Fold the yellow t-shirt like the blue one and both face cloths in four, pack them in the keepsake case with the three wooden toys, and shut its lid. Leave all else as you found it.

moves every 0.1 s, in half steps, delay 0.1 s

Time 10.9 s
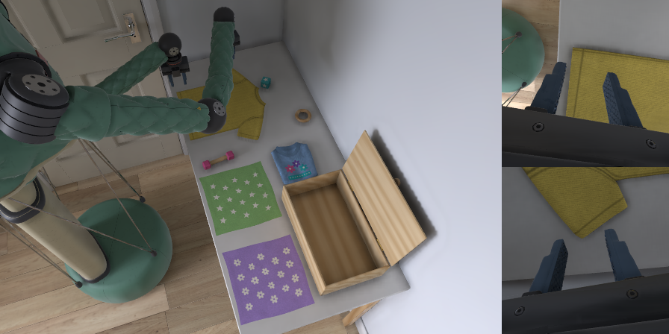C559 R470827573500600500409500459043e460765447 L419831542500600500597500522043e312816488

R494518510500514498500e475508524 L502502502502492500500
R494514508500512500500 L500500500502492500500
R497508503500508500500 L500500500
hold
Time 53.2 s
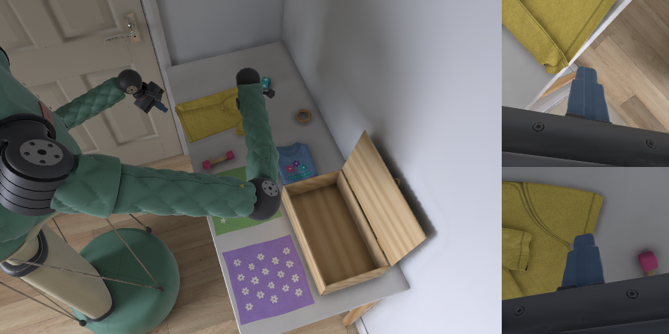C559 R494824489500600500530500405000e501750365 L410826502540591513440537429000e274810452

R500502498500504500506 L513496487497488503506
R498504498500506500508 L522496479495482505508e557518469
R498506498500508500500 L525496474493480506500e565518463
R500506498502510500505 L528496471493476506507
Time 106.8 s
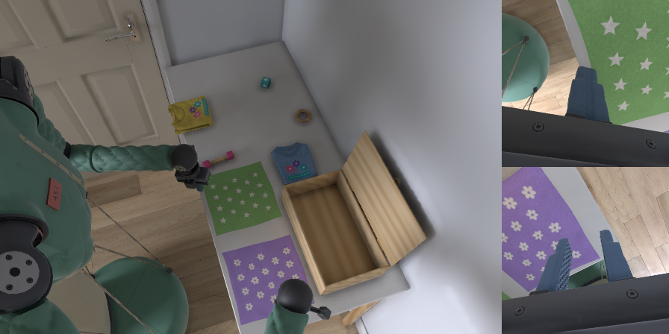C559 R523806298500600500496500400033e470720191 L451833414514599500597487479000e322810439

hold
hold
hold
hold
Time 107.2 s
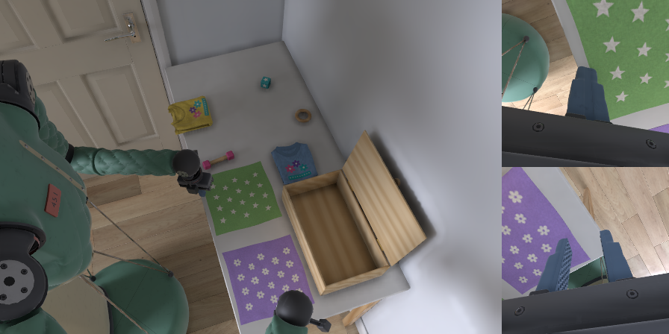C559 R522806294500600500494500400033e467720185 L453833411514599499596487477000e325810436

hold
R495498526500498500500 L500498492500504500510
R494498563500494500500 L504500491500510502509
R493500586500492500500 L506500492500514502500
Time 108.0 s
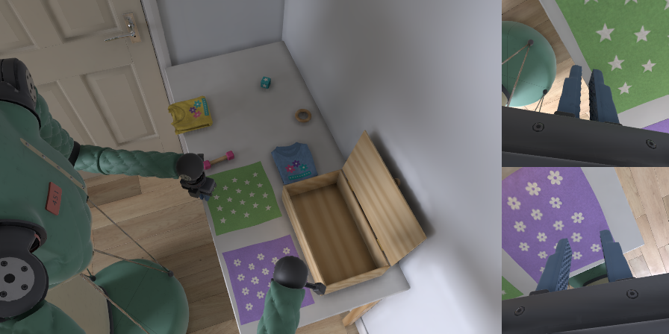C559 R521807318500600500502500400033e477730199 L455834407512599499593489464014e330810439

R488508603500488500500 L508500480500520502504
R490508603500488500500 L508500480502520502500
R489510605500488500500 L510500479502522502503
R488514603500488500500 L512502479500522502500
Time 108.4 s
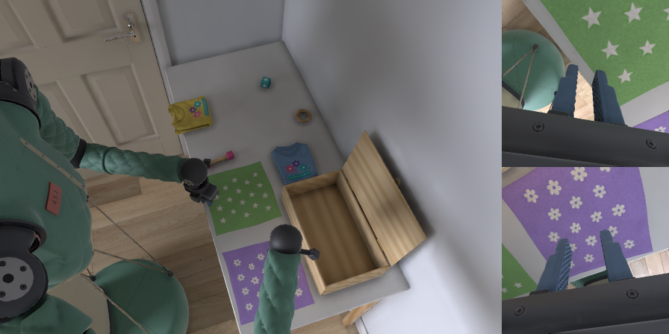C559 R519810340500600500512500401033e486738217 L457834402510600499586491450021e335810442

R489516599500486500500 L512502479500524502504
R490518594502486500500 L511500477500524502500
R489518590502486500500 L510500479501524504504
R491520586500486498500 L511500477501524504500
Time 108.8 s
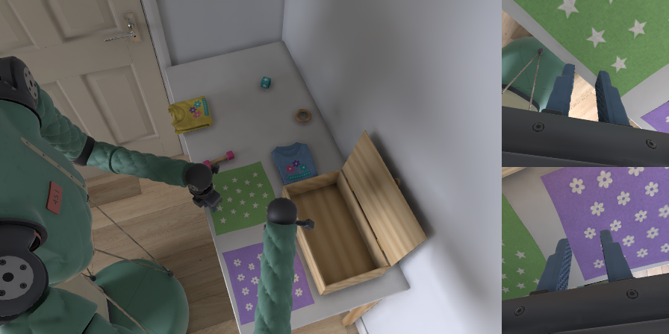C559 R517814361500600500522500402033e493745236 L460835397507600498576493435029e341810444

R493522577500486498497 L511502477502524502500
R491526572 L511502477502524502500e542496515
R490528566502496500500 L510502479501524504500
R491528559 L512500479501522504500
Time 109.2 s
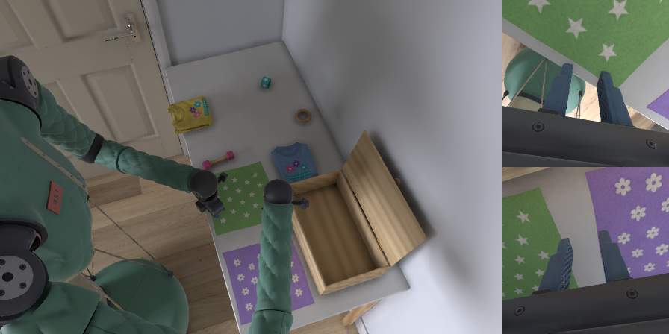C559 R516820378500600500529500404030e497750252 L463836393505600499563496422029e349809447

R493528553 L509500477500522502500
R494528544 L510500479500522502500
R494528538 L510502481502520502500
R495530532 L510500481502520502500
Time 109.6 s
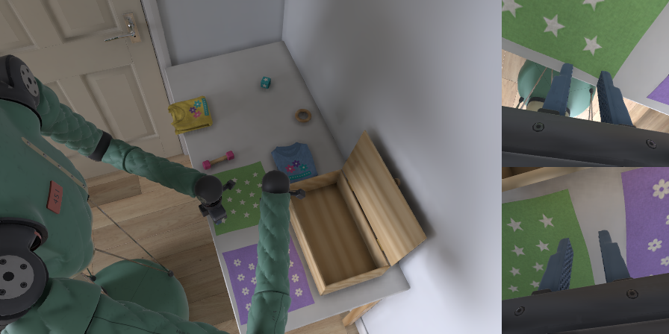C559 R515827389500600500530500405030e497754264 L466837388502600499549498413029e356809448

R495528526 L506500482500518502500
R495526522 L509500484500516502500
R496524517 L506500482500516502500
R497522513 L505498485500514502500
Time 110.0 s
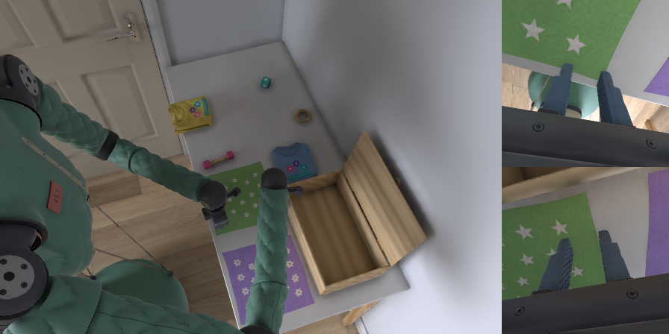C559 R514834395500600500530500405030e496757271 L468837384501600500537500407029e361808449

R496518509 L506498488500512502500
R497510505
hold
L498498498
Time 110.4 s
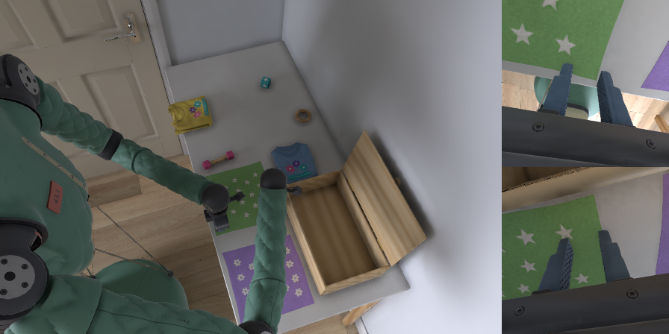C559 R514838396500600500530500405030e496759274 L469837382500600500530500405029e365808449

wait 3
L500498498
L499498496
hold
hold
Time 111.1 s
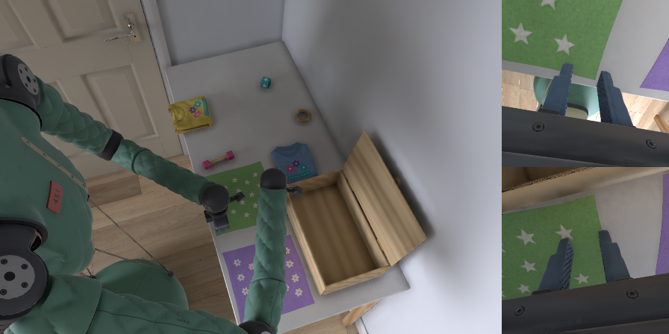C559 R514838396500600500530500405030e496759273 L469837382500600500530500405029e365808449

hold
R498504498 L498504500
R498510500 L497512503
R498518500 L497518503
R500520500 L498520502502502498500
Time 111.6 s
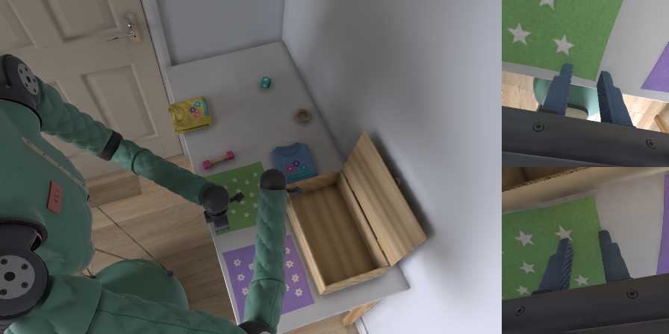C559 R514839396500600500530500405030e495759274 L469839382500600500530500405029e365808449

R500520500498500500500 L498520502
R498518500 L497520503
R498518500 L497518503
R500514498e492514510 L498514502
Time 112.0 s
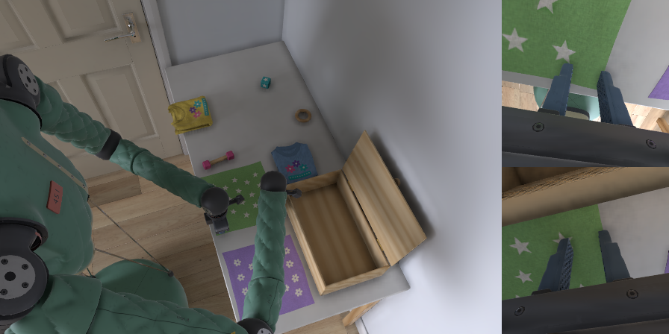C559 R514844397500600500530500405030e494761275 L469844383501600501529501404029e363808449

R500506498
R498500500500500500495 L498500500500500500496
L498500502
R497500505500500498495 L497500505500500500490
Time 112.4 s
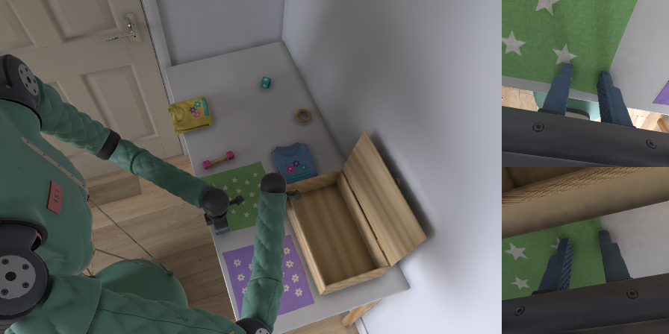C559 R514846397500600500530500405025e493762276 L469846383501600501529500404029e362808449

R495500505 L497500505
R495500505500500500495 L495500507500500500496
R497500505 L495500507
R497500507500500500495 L495500507500500500495
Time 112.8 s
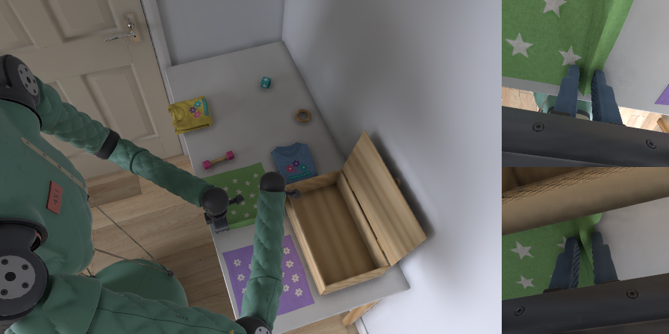C559 R514846398500600499530499405015e493763277 L468846384501600500529500404015e362808450

R495500507 L497500507
R495500507500500500495 L497500507500500500495
R497500505500500500495 L497500507502500500495
R497500505 L495500507
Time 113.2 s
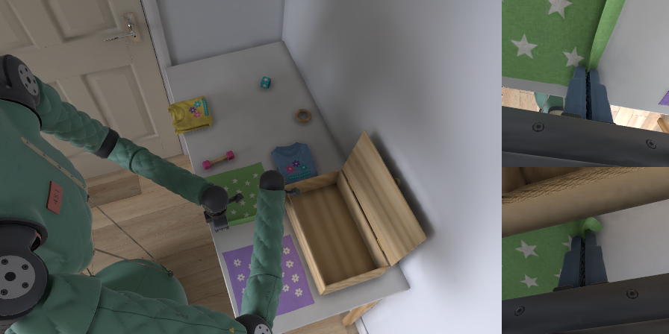C559 R513846399500600499530499405002e493763278 L468846385501600500529500404002e361808451

hold
hold
hold
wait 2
R498488498498500498500 L498488500498500498500
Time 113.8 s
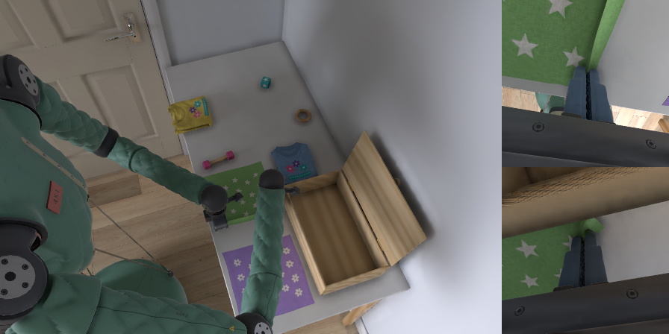C559 R513846400500600499530499405002e493763279 L468846386501600501529500404002e361807452

R498474500496500499500 L498476502494500499500
R497466505493500497500 L497468505493500497500
R495466507493500497500 L495466505493500497500
R492464512491500498500 L492466512491500498500e498492517
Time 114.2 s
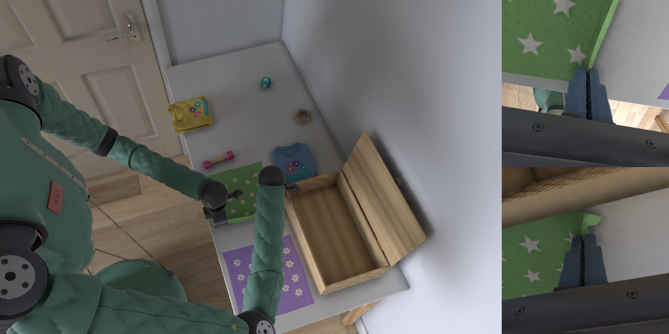C559 R513842400501600496530496405002e495761280 L468842387502600497529497404002e360807453

R491464516491500496500 L491466516491500498500e495490522
R491464523491500496500 L490466521491500496500
R492464526489500496500 L491466525489500496500
R490468531489500498500 L490468529489500498500
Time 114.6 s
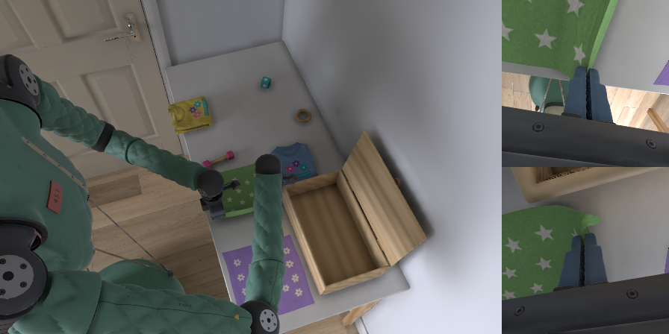C559 R512835404504599490530489405002e497758286 L466835391504599490529490405002e357805457

R486468536489500498500 L487470536491500498500
R486472538489500496500e498494564 L486474538491500496500
R485476542489500496500 L485476542489500496500
R482482547489500496500 L483482545489500496500
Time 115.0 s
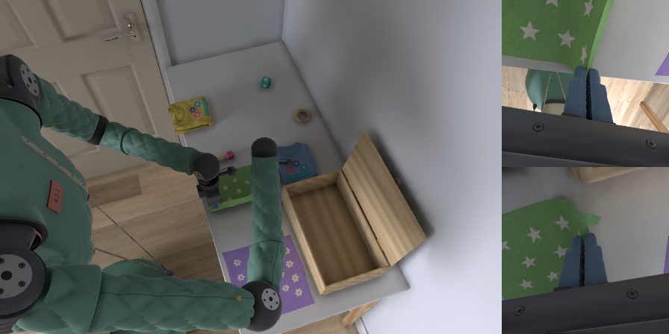C559 R510829412505598482529481406002e498755297 L464829398506598483529482406002e351802463

R482486549491500496500 L484488547489500496500
R482490549489500496500 L484492547489500496500
R484496547489500496500 L484498547489500496500
R484504547488500494500 L484504547489500496500
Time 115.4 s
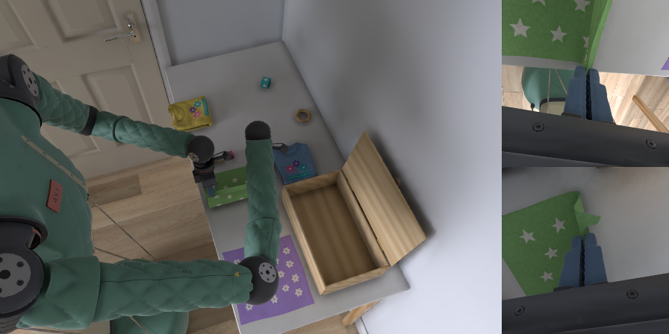C559 R506826422508596475529474408002e497753313 L461826408508597475528474408002e342798470

R485510542490500494500e474504576 L485508542489500496500
R486514538491500496500 L486514538489500496500
R487518536491500498500 L489518533489500496500
R489520531491500496500 L488522529491500498500
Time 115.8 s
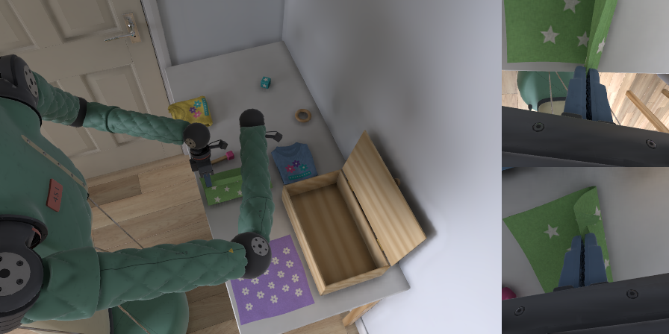C559 R503829433511593466528464411002e493753328 L458829419511593466527464411002e332794476

R489522525491500496500 L490524527491500498500
R490526521491500496500 L492526520491500496500
R493526516491500498500 L494526518491500496500
R494526512491500498500 L494526512493500497500
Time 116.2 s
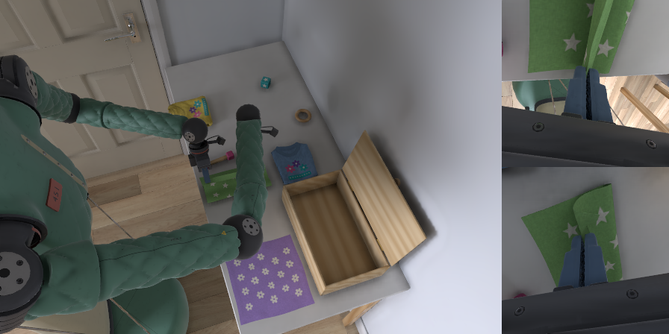C559 R501834440513590459526457414002e487753339 L456834425513590459526457414002e326791478

R495526507493500497500 L495526507493500497500
R497524503493500497500 L498524502493500497500
R498520500495498497500 L498520500493500497500
R500510498 L498512498
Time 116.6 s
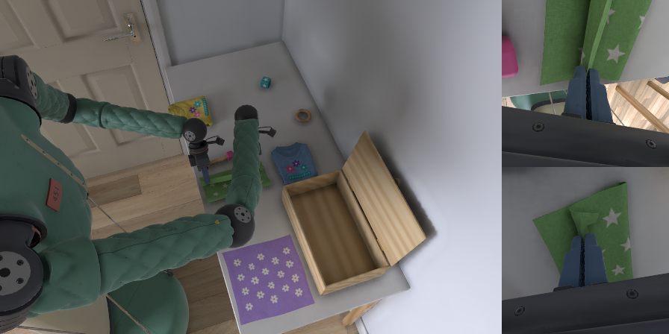C559 R500841442514587453526451417002e482754347 L455841428515587454525452416002e323791477

hold
R498496498500500500500
hold
hold
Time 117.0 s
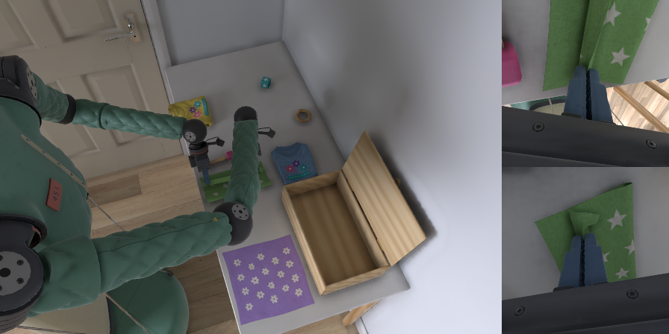C559 R500843442515587452526450417002e482754348 L455842428515587452525450417002e322791476

hold
hold
R499496496 L500496498
hold
hold
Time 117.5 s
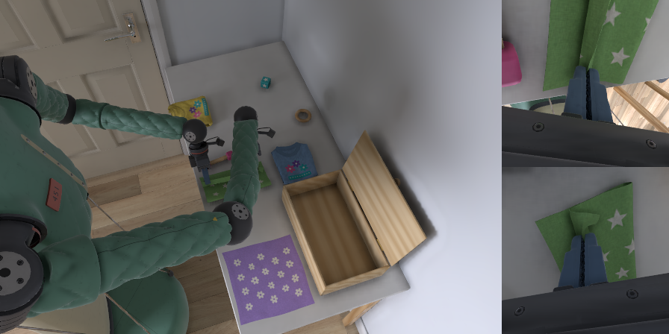C559 R500843442515586452526450417002e482754348 L455842428515587452525450417002e322791476

hold
hold
R497496505511500504517 L497496505513500503517
R494494512524500507523e506514474 L494492512525500509523
R495492507531500510500e513518458 L496490509529500510500
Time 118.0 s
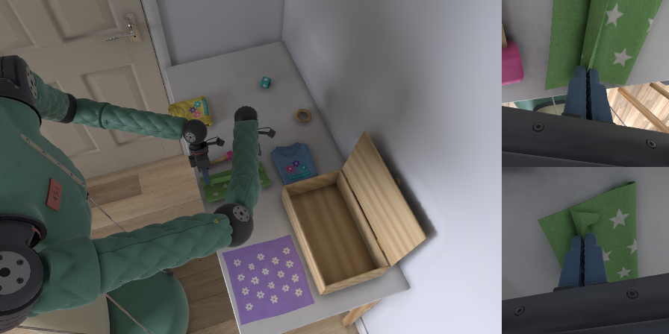C559 R500842443514589457527455415002e482754347 L455842429514590458526456414002e323791477

R497494503531500510526e512518454 L497492505531500510524
R498494502529502510500 L497494503530500508500
R497494505529500510507 L497494505528500508507
R497494505531500510500 L497496505529500510500
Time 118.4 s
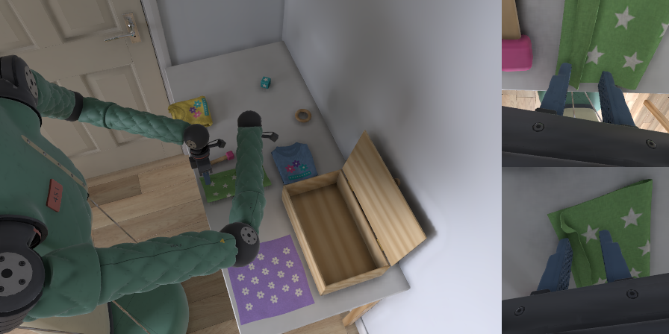C559 R499842445507597478529477407039e486758335 L454841430508597479528478407039e329791479

R497496503531500510507 L497494505531500510506
R497496503528500508500 L497494503531500510500
R497494503528500508506 L497494503531500510507
R497494505531500510500 L497494503529500510500
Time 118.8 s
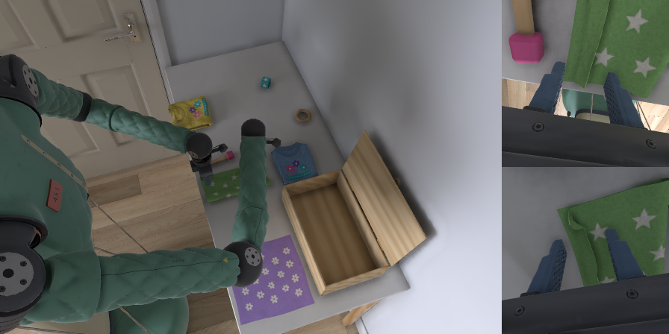C559 R499841446500600500530500405052e488762323 L454841432500600502529501404052e337792480

R497496503528500508500e489528461 L498494502526498508500
R498494500517500504500 L500496500517500504500
hold
L496498499500500500500
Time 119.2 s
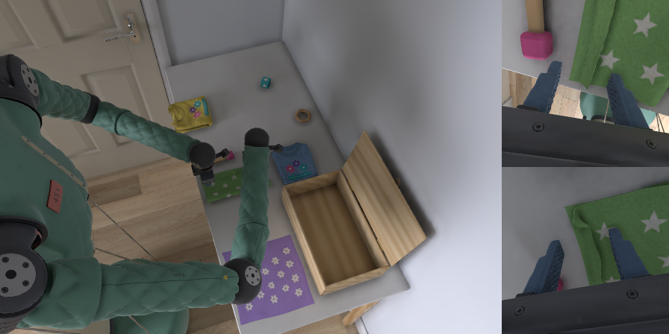C559 R499840447495599516530517406051e487767314 L454840432496598517529518406052e343793479

hold
L500496498
hold
hold
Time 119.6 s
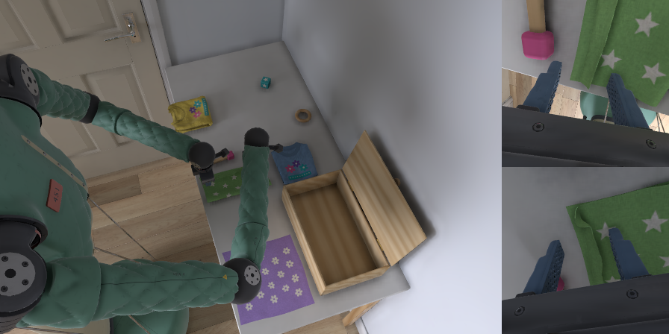C559 R499840447495599516529517406051e487767313 L454840433496598517529517406052e343793479

R499496496
L500498498
L500498498
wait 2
R498504498504500501500 L498504500504500501500
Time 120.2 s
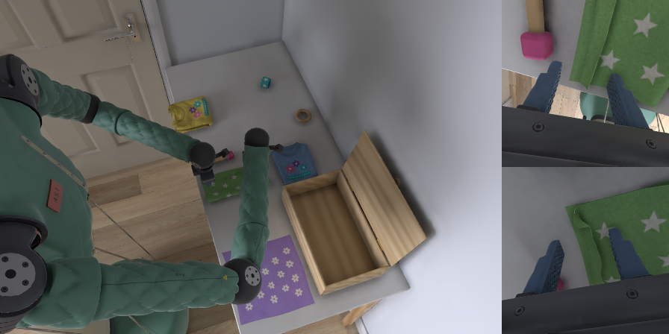C559 R499840447495599516529517406051e487767313 L454840432496598517529517406052e344793479

R498510500507500503500 L497510503507500503496
R498512502505500503500 L497512503
R497508505 L498510502502500500488
R494504510 L497506505502500500500
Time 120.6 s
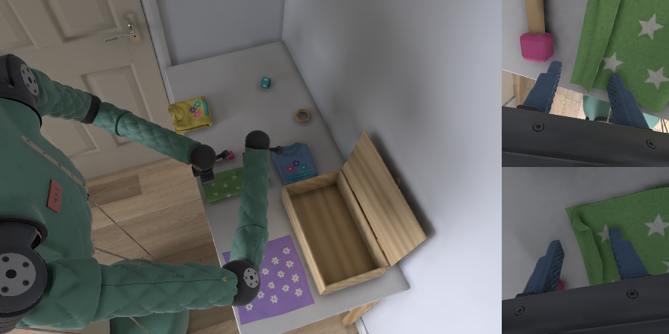C559 R499843447494598519529520406051e486768313 L454842433494598520529520406048e344793479

R493498514 L497502507502500500492
R493496516 L495500507500500500500
R493496516 L495498507500500500492
R493496514 L495498507
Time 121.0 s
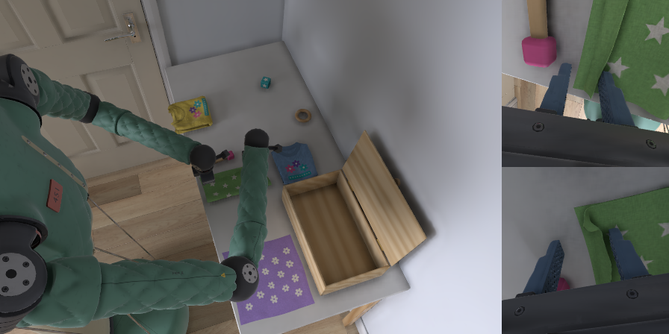C559 R498843450494598519529520407051e485768316 L453844434495598520529521407032e343793479

R493496514 L497498505500500500494
R495496513 L497500505
R495496515 L495500507500500500496
R495498513 L495500507
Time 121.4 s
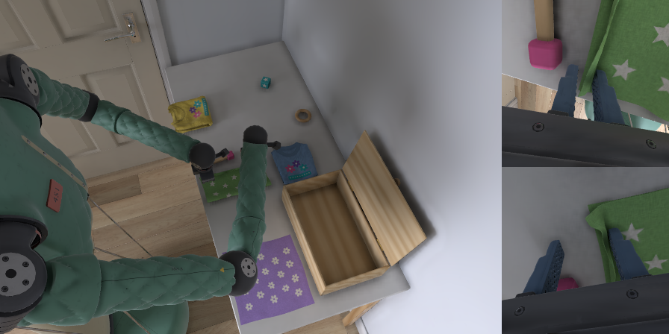C559 R496843454494598519529520407051e484768319 L453844436495598520529521407018e342792480

R494498512 L495498507
R494496510 L497498503
R494496510
hold
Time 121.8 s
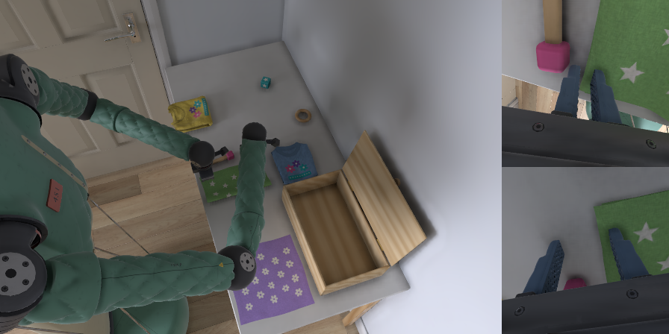C559 R496844457494598519529520406051e484767322 L452844438494598520529521407014e341791481

R498496500
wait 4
L498498498
hold
L498498498
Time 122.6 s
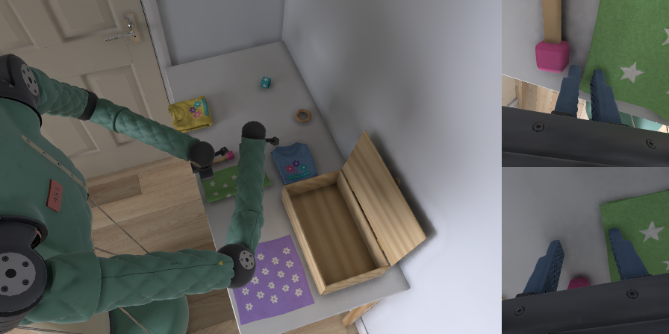C559 R495844458494598519529520407051e483767324 L452844438494598520529521407014e341791481

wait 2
R501490496 L499490496498500498500
R500482492498500498497 L499484494493500497500
R502476489498500498497e501496506 L498482492493500497500
R501474487498500498500 L498482492494500499503
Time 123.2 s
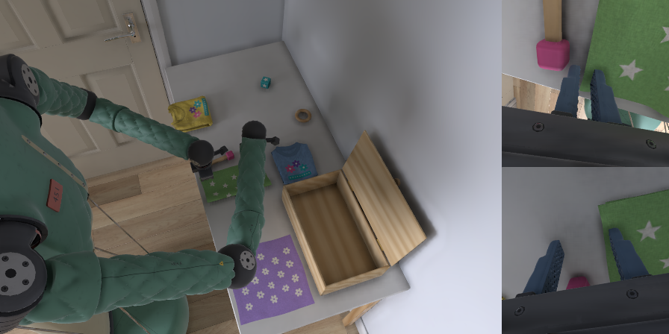C559 R496842457494598518529519406051e484767323 L452843438495598518529518406014e340791482

R504474481496500499500 L498484490493500497500
R505474476496500499500 L499486488493500497494
R506474472496500499500 L499488488491500498500
R509476467495500497500 L501488487491500498491
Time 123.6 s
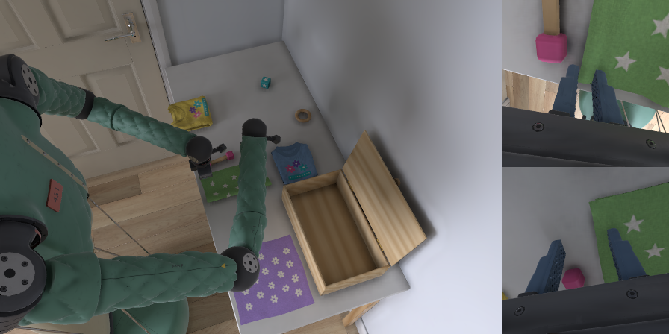C559 R497837454495599516529517406048e486765320 L452840436497599513529513405017e339791482

R510474461493500497497 L501488485493500497500
R514474452494500499500 L500490484493500497500
R514476446494500499500e513494468 L498492484494500499500
R516476441493500497496 L500492482492500500494
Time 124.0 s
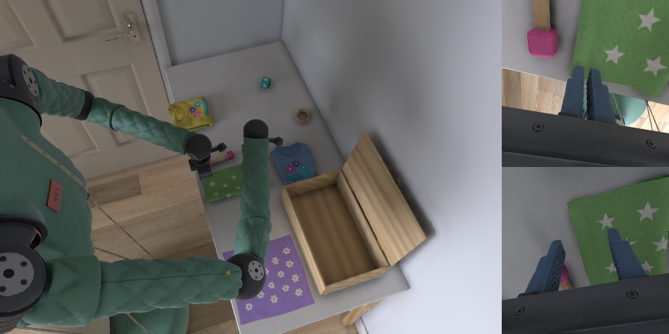C559 R499832446497599512530512405047e490762314 L452838434499600507529507405006e338791481

R518476434493500497500 L501492479491500498500
R521478428494500499500 L502494481493498497500
R521480421494500499500 L509496484496492499500
R521480419493500497500e512490442 L515498486500484498500
